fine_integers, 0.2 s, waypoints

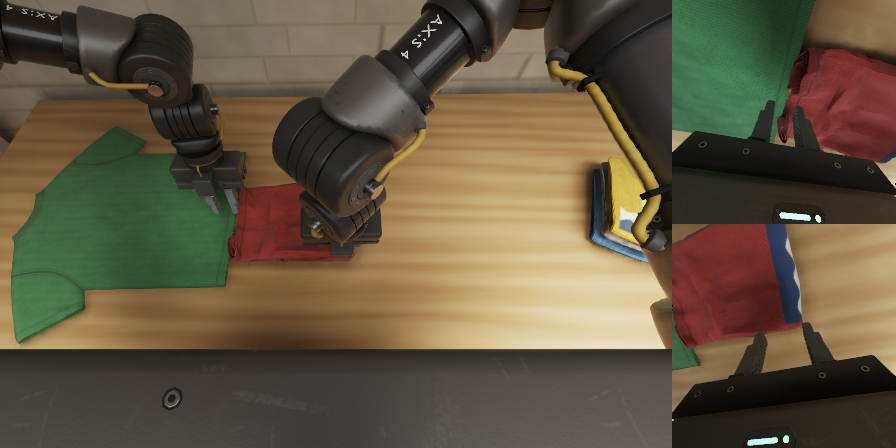R 364 -6 87, 24 0 -97, 2 -100 0, 50. L 454 216 55, -14 -1 -99, 2 -100 0, 26. Base. Head 0 60. Camera 116 0 577, 50 0 -87, 0 -100 0
36364,-597,8662,-31154,-349,-3857,5014,45382,21620,5464,31282,358,-2126,2616,0,0,0,-4,10522

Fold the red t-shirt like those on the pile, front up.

36348,-629,8673,-31150,-349,-3856,5014,46580,19623,6947,31385,365,-1909,3116,1,0,4,-30,10513
